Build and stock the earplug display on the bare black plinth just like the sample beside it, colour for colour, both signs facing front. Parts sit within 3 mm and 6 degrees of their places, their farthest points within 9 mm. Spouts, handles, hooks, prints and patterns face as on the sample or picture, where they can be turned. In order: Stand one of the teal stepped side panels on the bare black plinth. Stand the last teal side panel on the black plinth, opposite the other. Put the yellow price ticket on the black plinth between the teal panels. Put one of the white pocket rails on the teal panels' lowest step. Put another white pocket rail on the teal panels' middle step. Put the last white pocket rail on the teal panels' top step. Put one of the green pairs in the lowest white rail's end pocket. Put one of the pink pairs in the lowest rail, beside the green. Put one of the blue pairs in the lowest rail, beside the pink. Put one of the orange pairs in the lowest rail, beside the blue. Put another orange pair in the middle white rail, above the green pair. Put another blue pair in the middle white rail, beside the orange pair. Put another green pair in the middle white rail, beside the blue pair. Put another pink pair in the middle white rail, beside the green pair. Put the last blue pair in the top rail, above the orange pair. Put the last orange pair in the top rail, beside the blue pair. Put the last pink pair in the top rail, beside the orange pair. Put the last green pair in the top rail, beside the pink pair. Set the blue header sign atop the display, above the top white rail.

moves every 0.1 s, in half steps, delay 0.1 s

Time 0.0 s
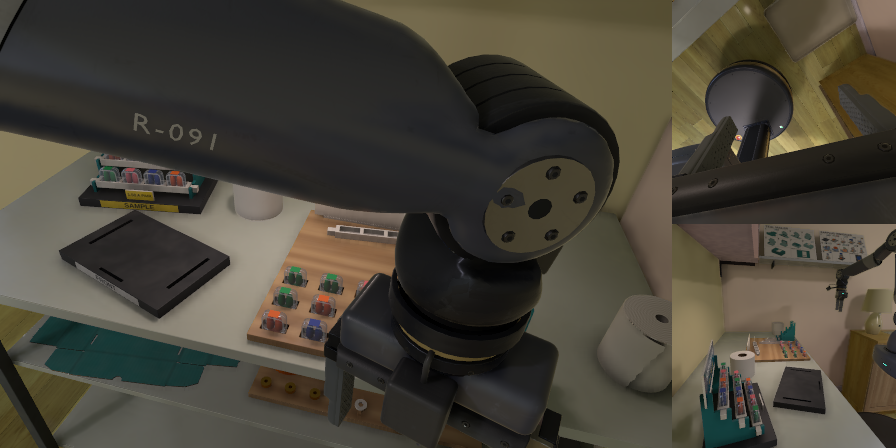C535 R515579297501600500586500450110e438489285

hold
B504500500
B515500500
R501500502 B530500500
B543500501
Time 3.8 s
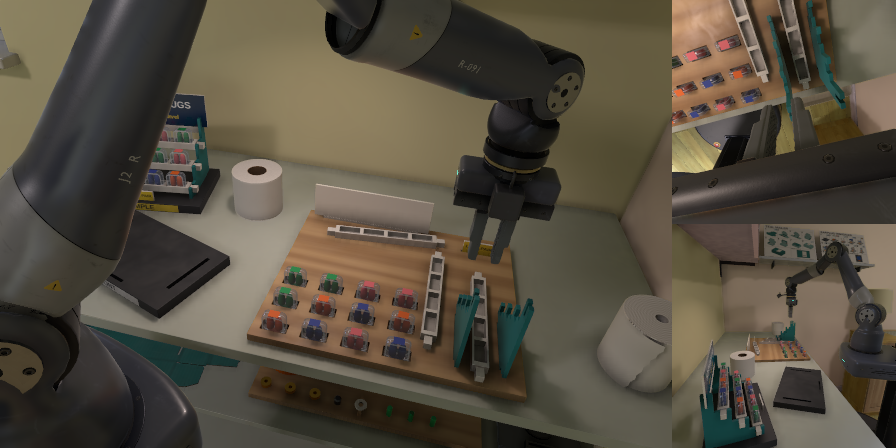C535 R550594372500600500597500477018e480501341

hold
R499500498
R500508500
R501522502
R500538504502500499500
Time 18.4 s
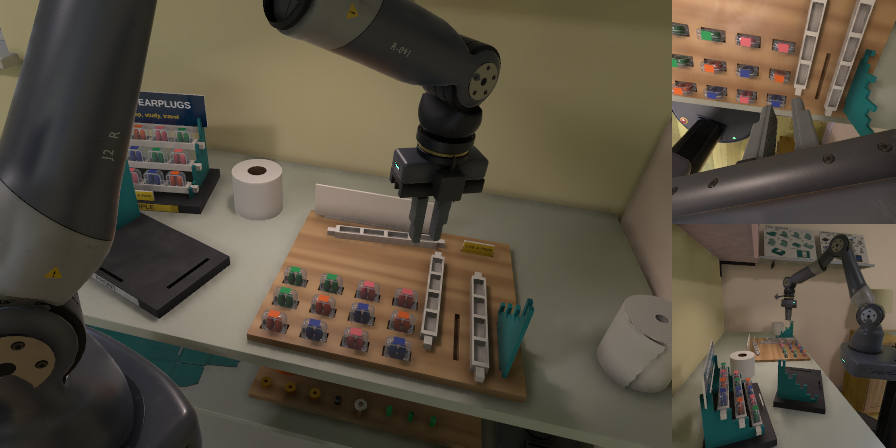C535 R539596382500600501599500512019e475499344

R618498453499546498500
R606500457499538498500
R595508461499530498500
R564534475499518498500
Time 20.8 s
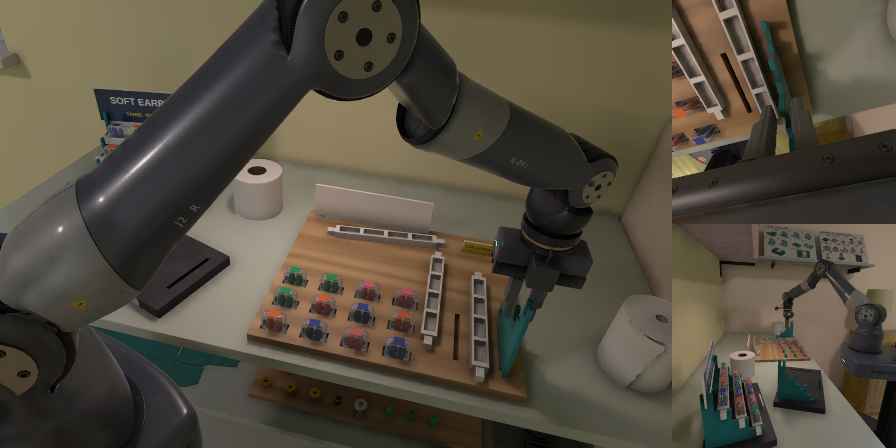C535 R568620371501600501597499478019e499520345

R499510498
R500502500500500500496
hold
R497498499500500500497
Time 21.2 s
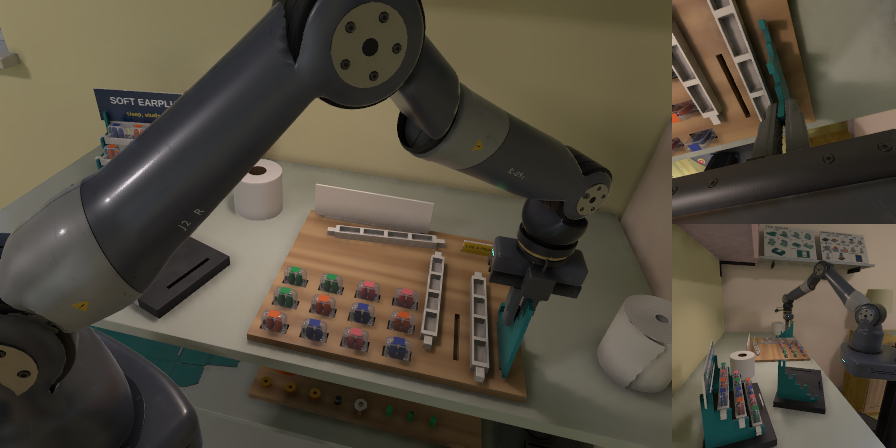C535 R568622371500600501597500478006e500521345

hold
hold
R500484500500500500504
R498468501
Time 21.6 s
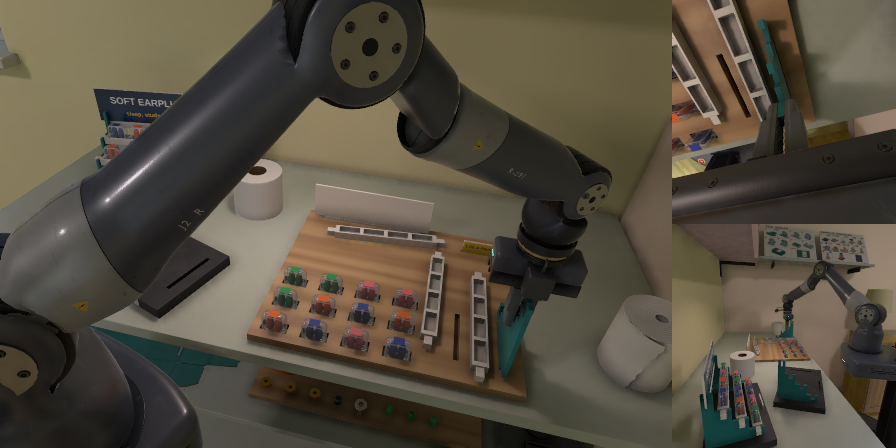C535 R568622371500600501597500477005e500520345

R497444499
R496428500
R484426504500494500500
R463440511500486500500
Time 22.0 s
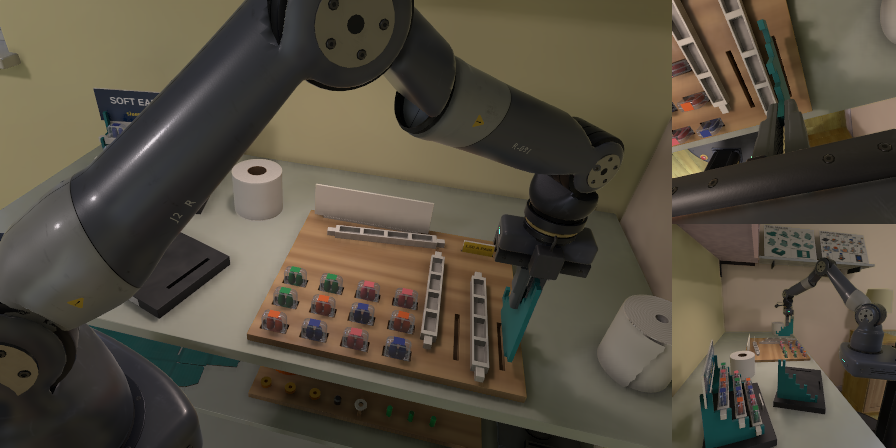C535 R567609371501600501598500478006e495514344

R432466520500472500500
R406488527500458500500
R393498532500446500500
R391502533501438502500
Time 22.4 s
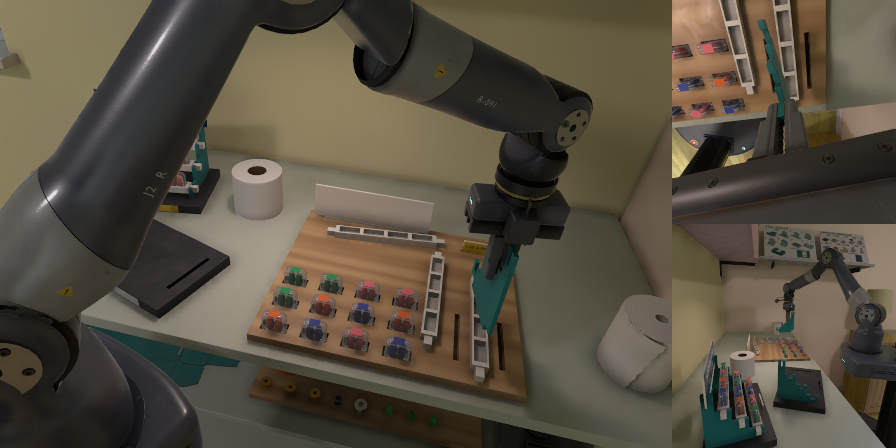C535 R551603376501600501600499503006e482503344

R397504532499436503500
R401502530498436501500
R409502528500436500500
R412502526501436502500
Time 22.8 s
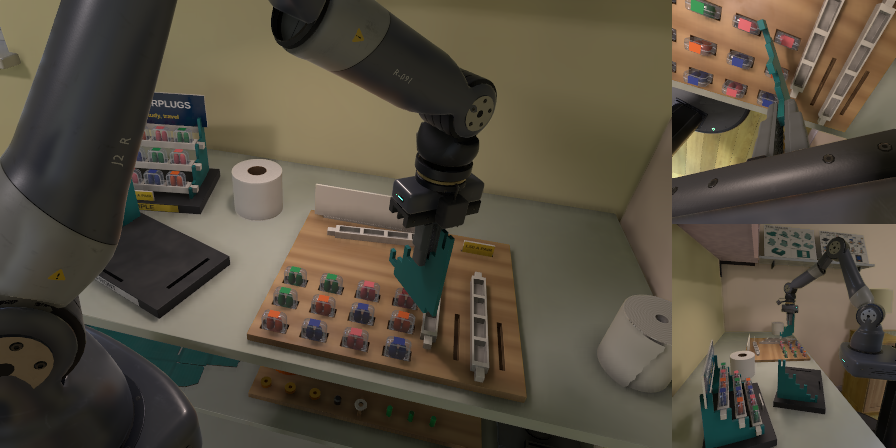C535 R528604383500600500586500550006e470496346

R416502524501438502500
R418502525500438500500
R418502525500436500500
R420502524501436502500
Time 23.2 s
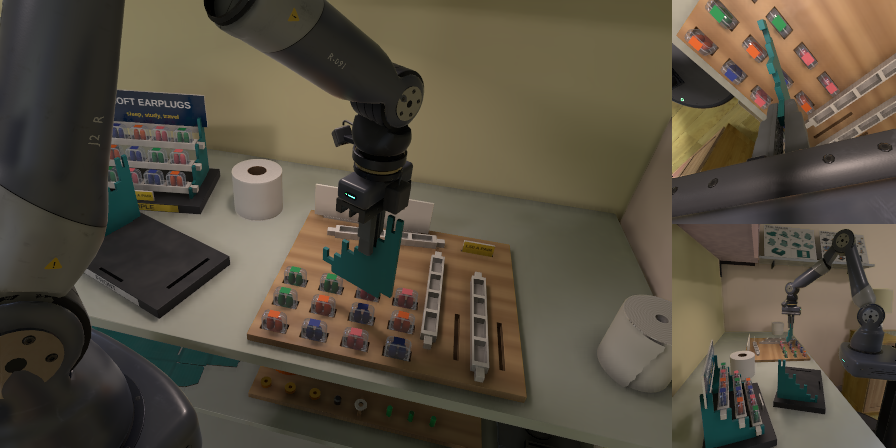C535 R510605389501600500553500585006e460493346

R420502524501436502500
R418502525500436500500
R416502524502434499500
R417502526503436501500
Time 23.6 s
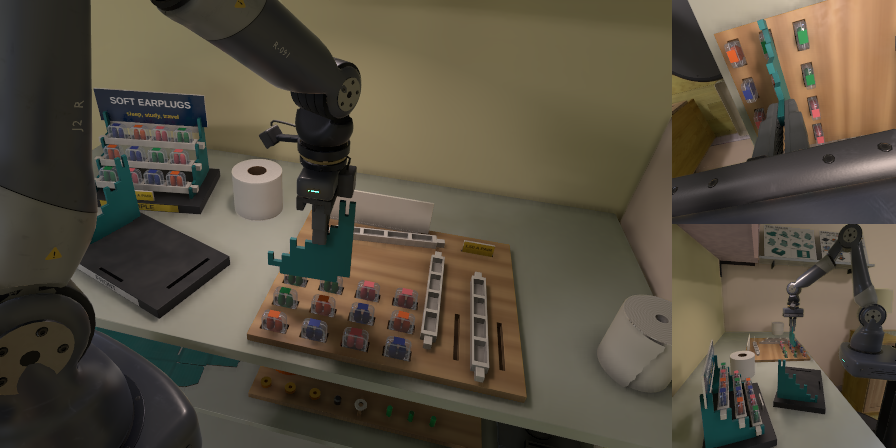C535 R491606394501600500505500600006e452490346

R417502526501438502500
R412504526500436500500
R404504528500436500500
R399504531501436502500
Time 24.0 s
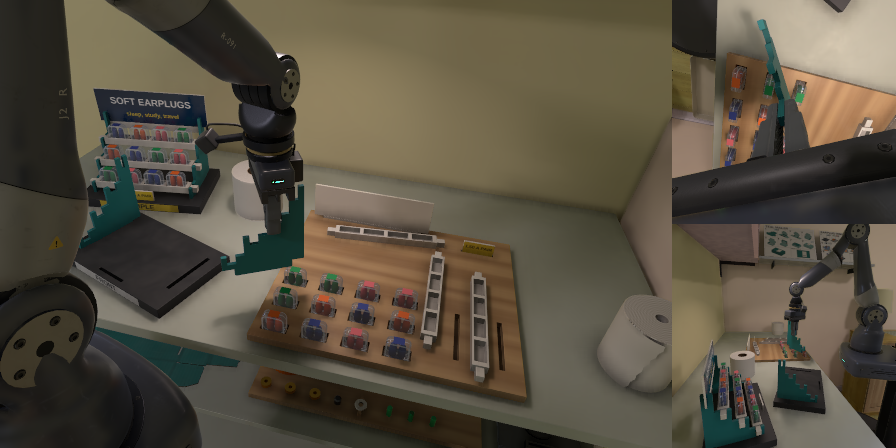C535 R472607400501600501457500590006e444489347

R393504534501438502500
R391506533501442502500
R402516529501454502500
R425526524501468502500
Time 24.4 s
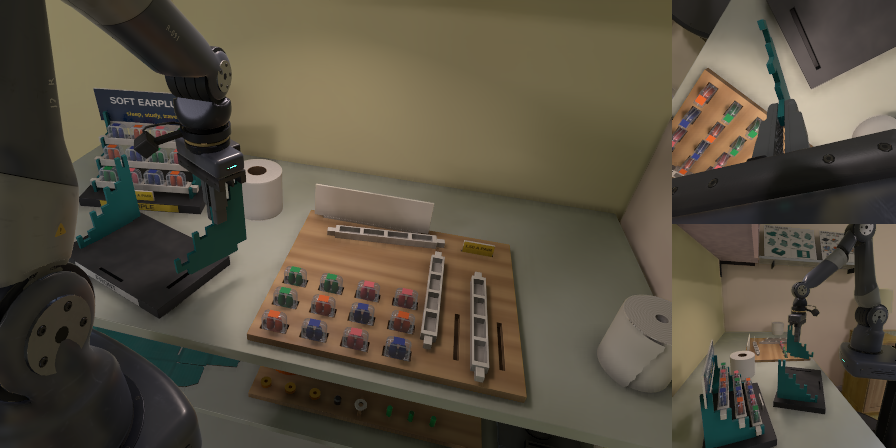C535 R449609408501600501422500562006e437490351

R457534514501482502500
R482534505
R496522500
R500506500500500500500
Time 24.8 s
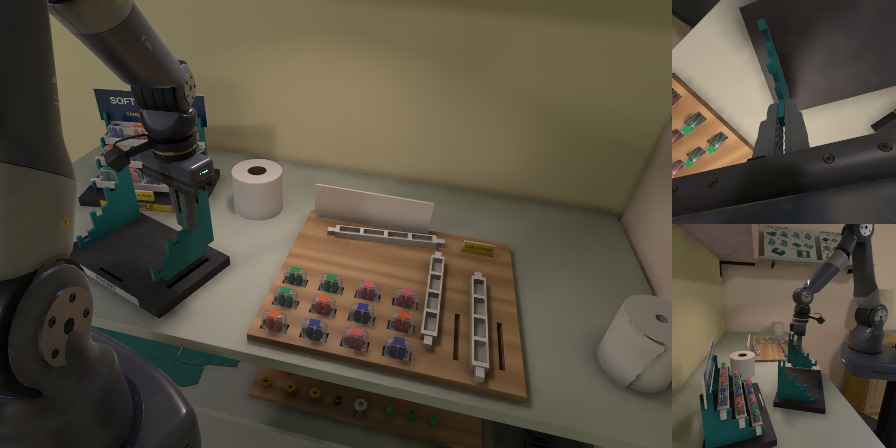C535 R440616410500600501415499553006e435492357

hold
hold
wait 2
R504500498
hold
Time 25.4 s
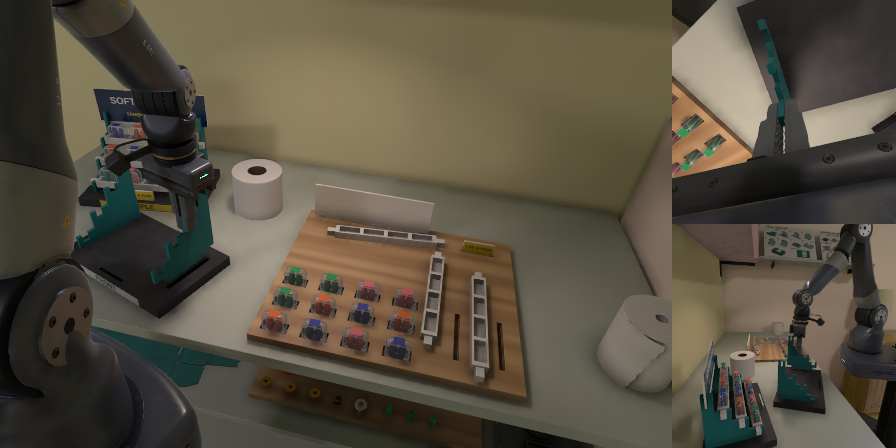C535 R440616410500600501415499552006e435492357

hold
hold
R504502498
R504506498
R504508498
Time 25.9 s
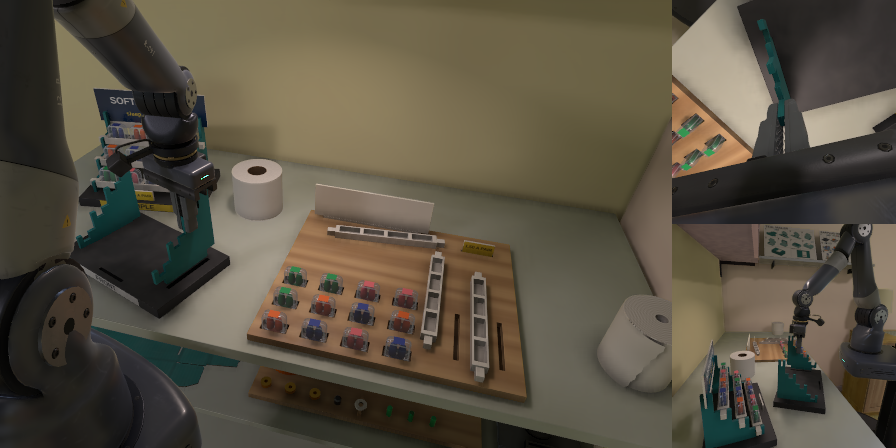C535 R441617410500600501415499553006e436492358

R502510499
R500514500
R499516498
R501516497
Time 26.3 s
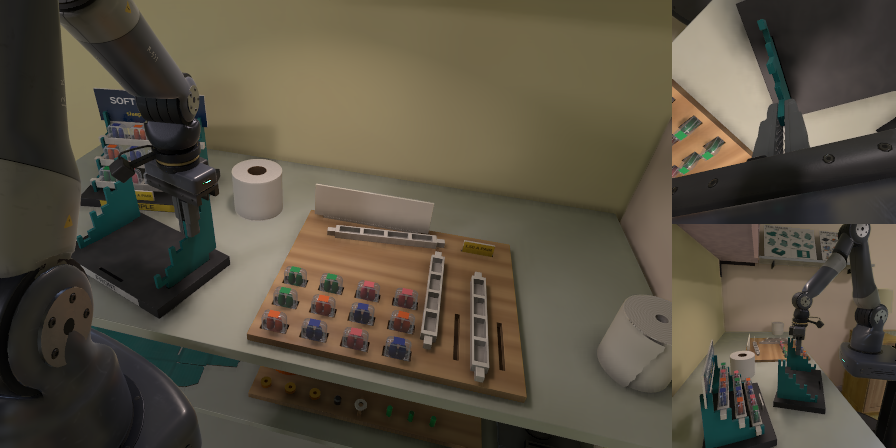C535 R441619411500600501415499553006e436494360

R501518497
hold
hold
R501508497
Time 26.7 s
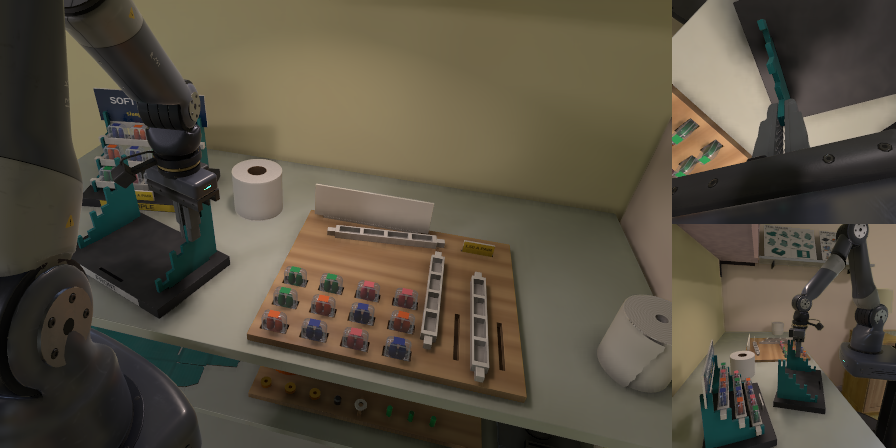C535 R441621411500600501415499553006e436494361

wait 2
R501512497
R501514497
R501516497
R501516497
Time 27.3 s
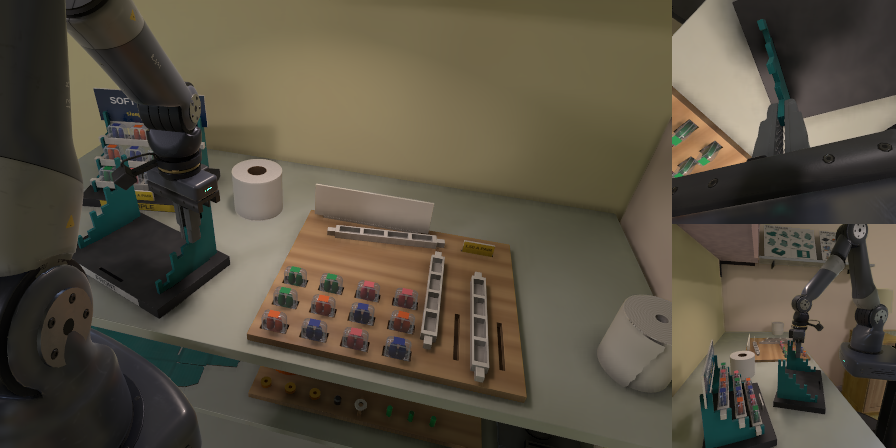C535 R441622411500600501415499553006e436495363

hold
hold
R501508497
R501502497500500500510
R501500497500500500507
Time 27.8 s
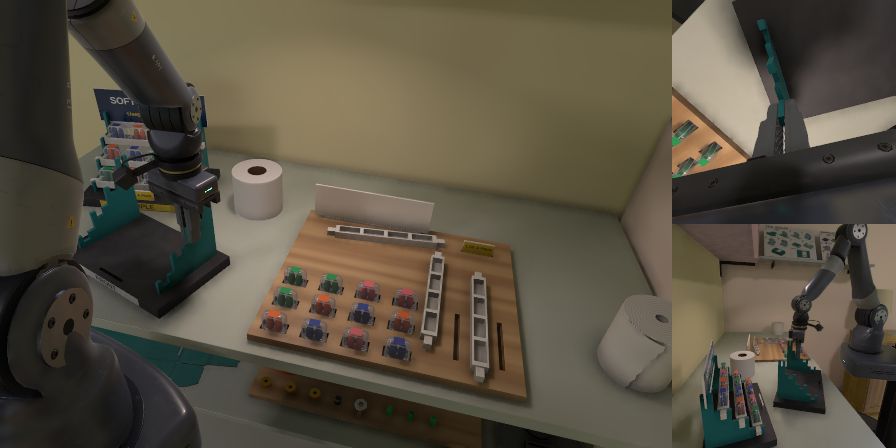C535 R441622411500600501415499553006e436495362

hold
hold
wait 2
R500484500
R499466498
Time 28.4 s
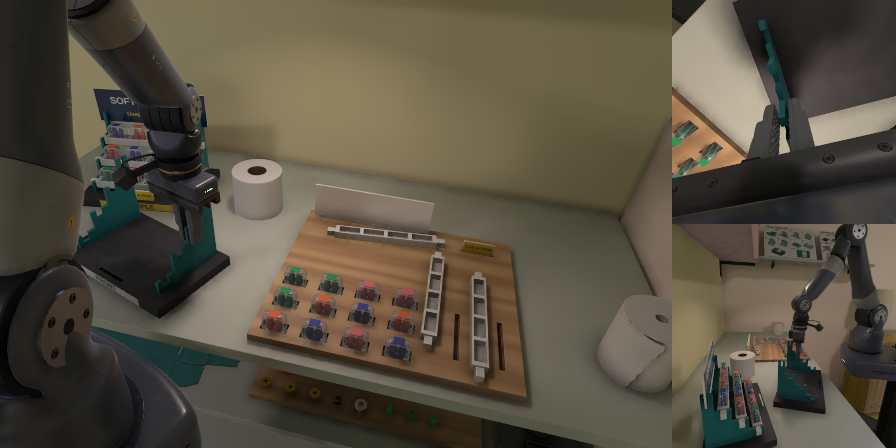C535 R441621411500600501415499553013e436494361

R501440497
R502418499
R503400501
R507396501500502500500
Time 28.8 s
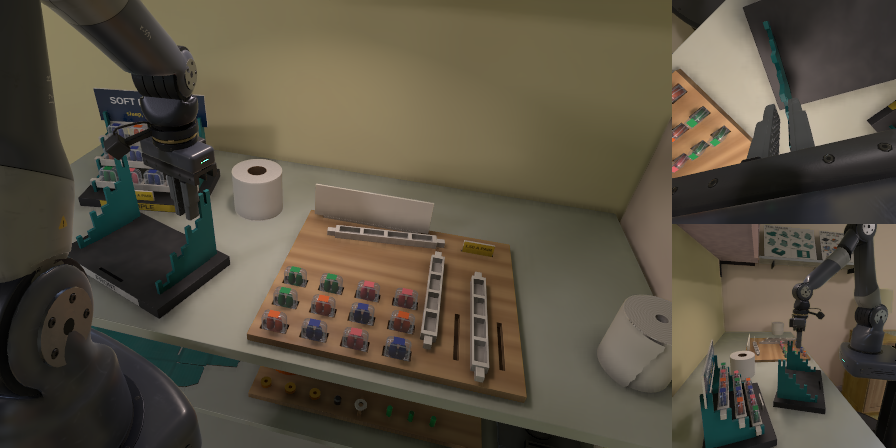C535 R441604411500600501415499553013e435489349

R529422503502506499500
R556460507502510499504
R587494515504516498500
R614516519504524495500
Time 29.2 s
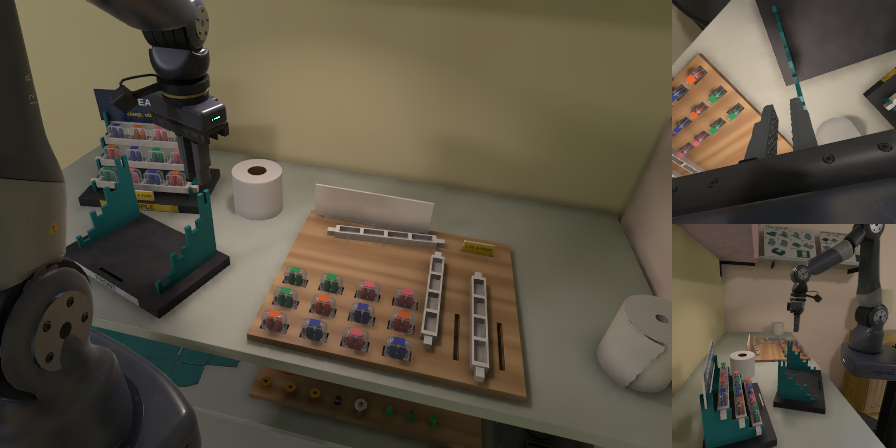C535 R452593412501600503419499559017e437487344

R628526520506530494500
R629528522508534494500
R631530521509538491500
R634530522508540489500
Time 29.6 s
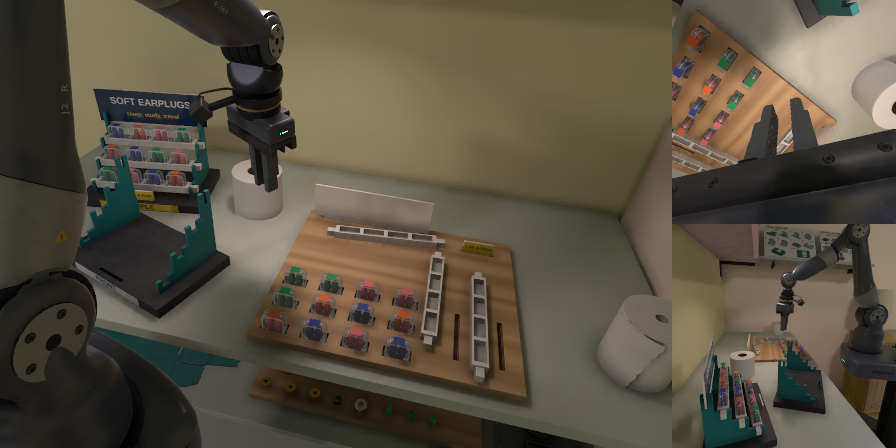C535 R481599418506600507437498577017e448492352

R631528521505540488500
R633528520505542488500
R635528519507546487500
R629526517506544486500
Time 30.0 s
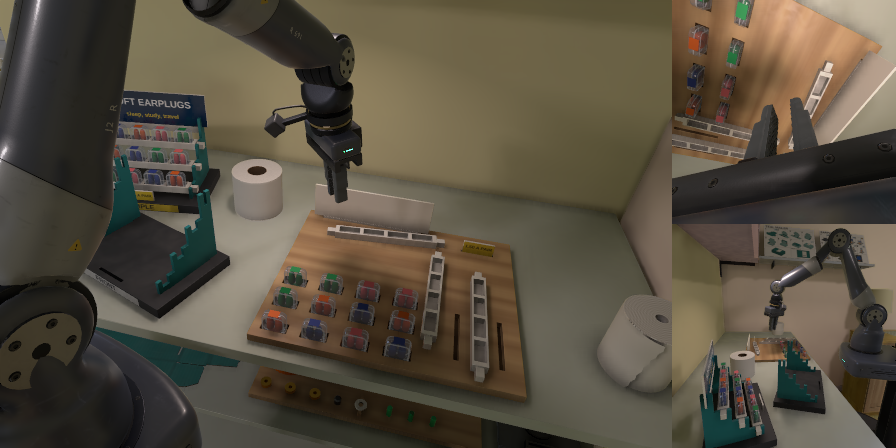C535 R510605422516598508464499593017e461500361

R632528518504544486500
R630528519502542487500
R629528517501540486500
R629526517501538486500
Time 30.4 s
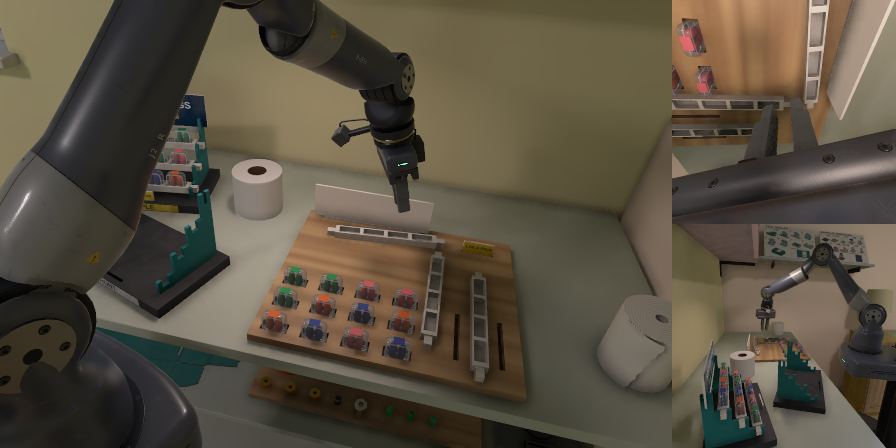C535 R539611426527596502496499600017e475513370

R630526519501534488500
R628528518500530491500
R614536514500524491500
R592542512501518493500
